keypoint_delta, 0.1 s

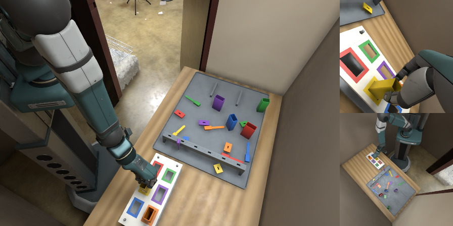R -87 715 209, -10 97 -24, 92 0 -40, 10, tips 15 29 125, 15 65 125, 7 44 71. Base. Camera 828, 0 81 58, 100 0 0

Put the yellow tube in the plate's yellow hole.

R500518502505500499497500503t500503500i500497499m500500500 B500500500
